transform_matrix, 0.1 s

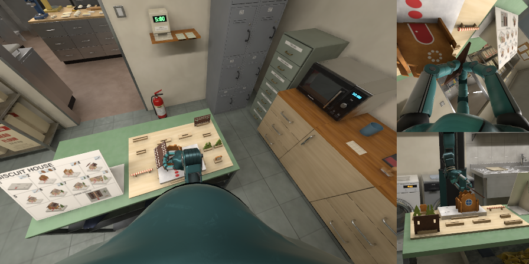R 391 160 175, 24 79 -57, -19 61 77, 3, tips 0 -15 153, 6 4 150, -6 4 152. Base. Camera 104 -1 819, 59 -1 -81, -2 -100 0
matrix: -0.951 -0.192 0.244 0.391 0.079 0.610 0.788 0.160 -0.300 0.769 -0.565 0.175; gripper: 0.003; thumb: 0.000 -0.015 0.153; index: 0.006 0.004 0.150; middle: -0.006 0.004 0.152
base: 0.000 0.000 0.000

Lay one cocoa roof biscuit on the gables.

matrix: -0.950 -0.185 0.252 0.391 0.084 0.627 0.775 0.159 -0.301 0.757 -0.580 0.174; gripper: 0.000; thumb: 0.000 -0.005 0.148; index: -0.001 0.000 0.146; middle: 0.003 -0.002 0.146
